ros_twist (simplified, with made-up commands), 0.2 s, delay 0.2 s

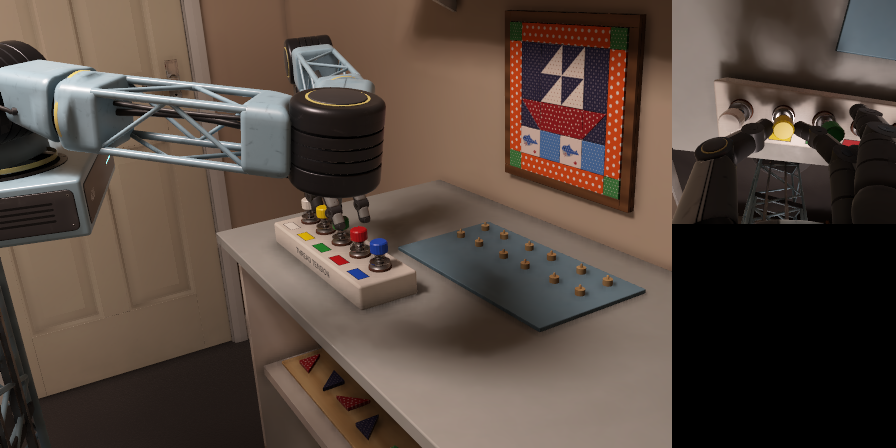R 545 225 101, 1 0 -100, 35 -94 0, 25, tips 0 -26 176, 30 95 177, 0 22 178, -30 106 172. Base. Camera 351 -1066 541, 15 93 -35, 98 -19 -8

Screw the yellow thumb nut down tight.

twist: {linear: {x: 0.000, y: 0.000, z: -0.002}, angular: {x: -0.02, y: 0.01, z: 1.47}}
gripper: {position: 0.029}
thumb: {thumb_x: 0.000, thumb_y: -0.012, thumb_z: 0.000}
index: {index_x: 0.000, index_y: 0.000, index_z: 0.000}
middle: {middle_x: 0.000, middle_y: 0.011, middle_z: 0.002}
ring: {ring_x: 0.000, ring_y: 0.000, ring_z: 0.000}
cmd_vel: {linear: {x: 0.000, y: 0.000}, angular: {z: 0.00}}
